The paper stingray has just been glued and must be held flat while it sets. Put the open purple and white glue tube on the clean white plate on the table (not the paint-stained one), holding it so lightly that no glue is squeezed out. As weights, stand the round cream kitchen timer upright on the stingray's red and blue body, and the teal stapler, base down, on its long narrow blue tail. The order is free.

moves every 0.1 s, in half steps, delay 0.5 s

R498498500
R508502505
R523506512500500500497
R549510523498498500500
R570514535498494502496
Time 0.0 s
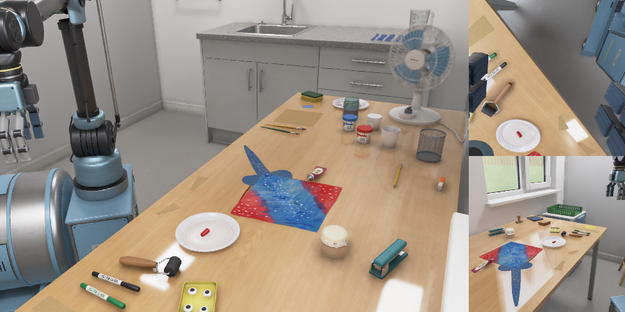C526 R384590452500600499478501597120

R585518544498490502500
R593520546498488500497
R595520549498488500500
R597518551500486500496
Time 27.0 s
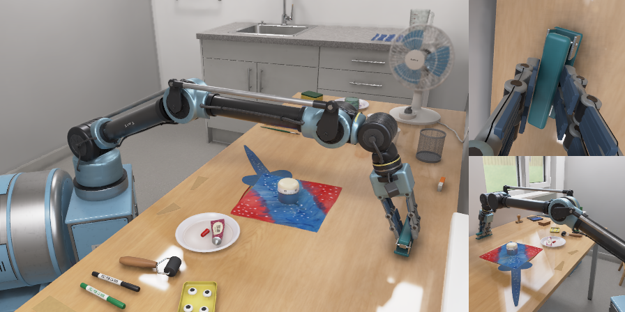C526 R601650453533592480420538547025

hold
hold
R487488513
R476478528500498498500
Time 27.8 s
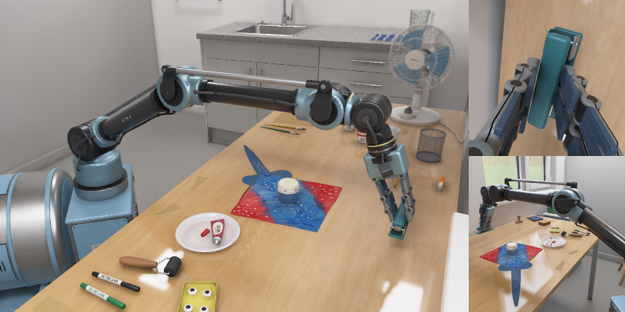C526 R597640455533592480420538547025

R434486590502482500500
R434492590502482500500
R434496592500482502500
R436496592502482502500
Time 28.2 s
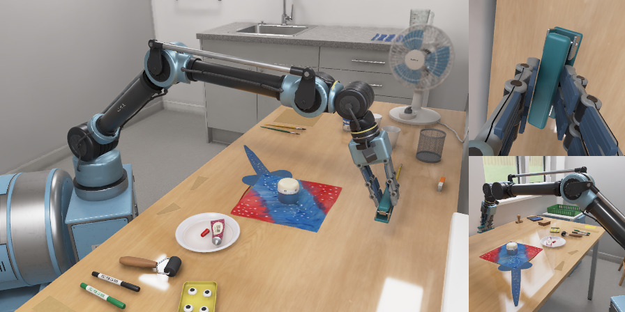C526 R589634466535592482418539542025

R434496592502482502500
R434496590502482502500
R434496590500482500500
R436498590502482500500
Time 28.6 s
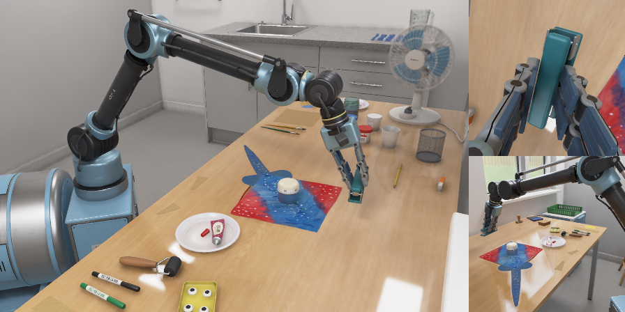C526 R576631485537592486414539532025

R434496590502482500500
R436496592502480502500
R434496592500482502500
R436498590502482500500
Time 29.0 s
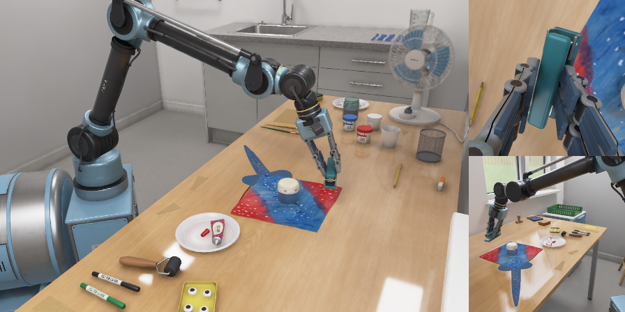C526 R563631504538592491410539521025

R434498590502482500500
R434496590502482500500
R434496592500482502500
R434496590500482502500
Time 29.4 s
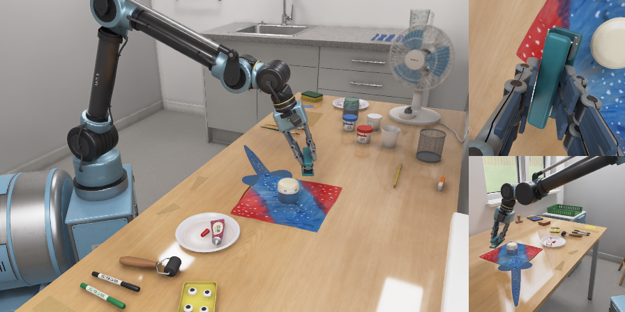C526 R549631523539592496408539509025

R436500590502480500500
R436508590502482500500
R438522586502482500500
R443536578502484500500
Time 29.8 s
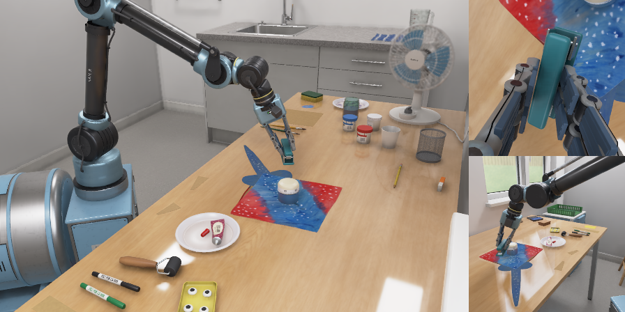C526 R536632541539592500408539498025

R458554557502488500500
R473566536
R489560515500496502500
R496546506500498502500
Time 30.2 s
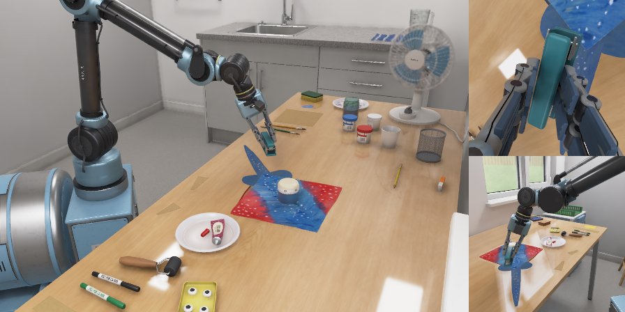C526 R523633560538592505409539486025

R498530500
R498520498500500500528
R498508498
hold
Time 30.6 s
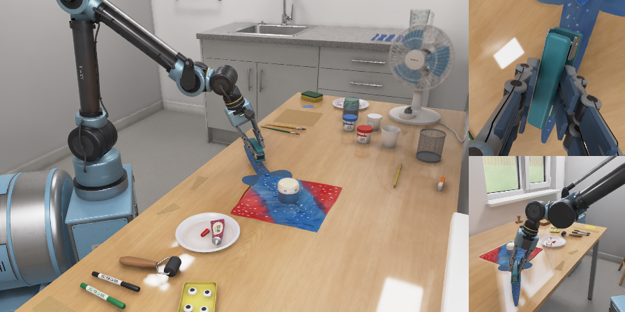C526 R515645571538592508410539480025

hold
hold
hold
R498478500
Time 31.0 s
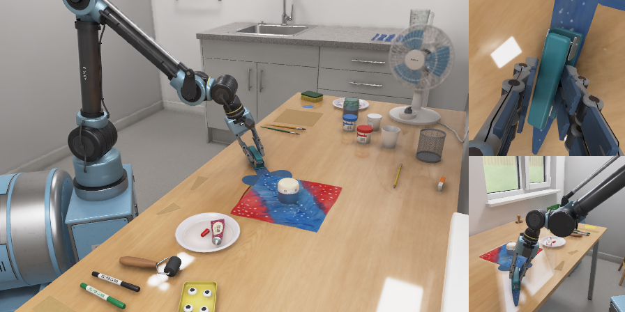C526 R515652571538592508410538479037

R498454500502500500512
R496426500
R498408498500500500537
R498398500
R498402500500500500523
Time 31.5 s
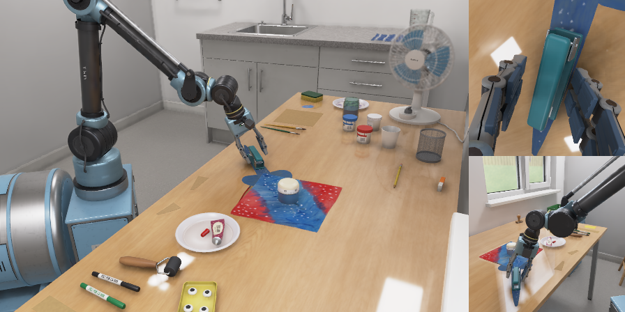C526 R515652571537592508410538479054

R498422500
R498446500
R498470500500500498500
hold
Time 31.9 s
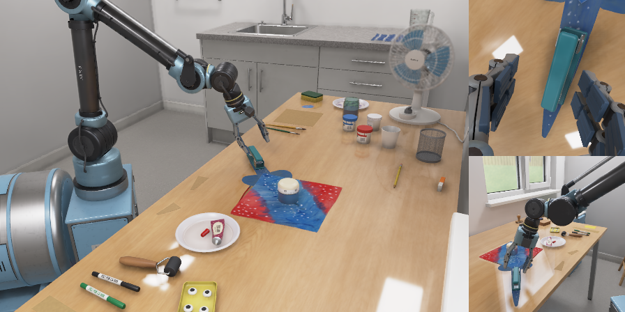C526 R515639571537593509410538479077

hold
hold
hold
hold
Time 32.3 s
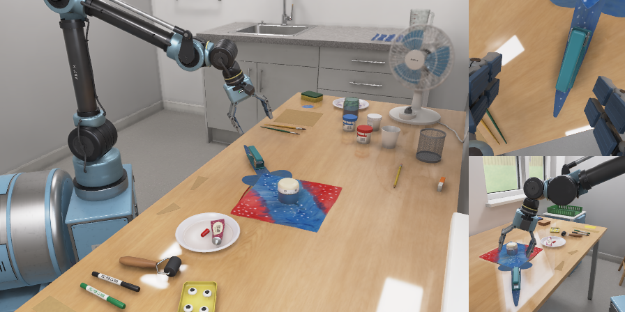C526 R515623571537593509410538479100

hold
hold
hold
hold
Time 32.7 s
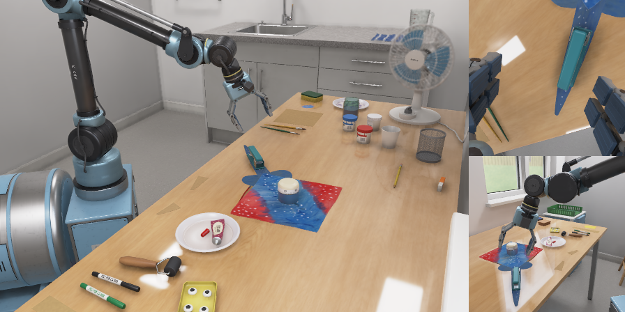C526 R515621571537592509410538479100

hold
hold
hold
hold
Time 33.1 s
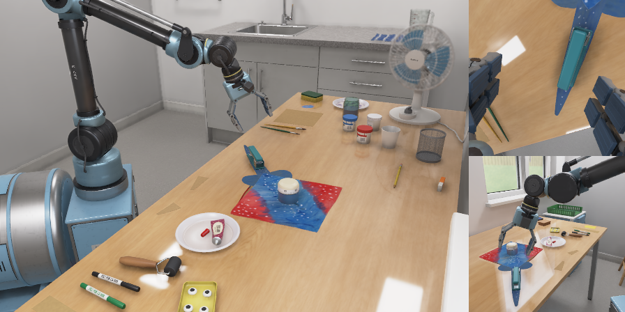C526 R515622571537592509410538479100

hold
hold
hold
hold
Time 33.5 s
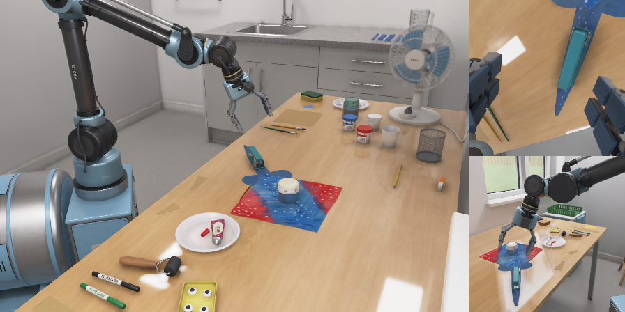C526 R515622571537592509410538479100

done
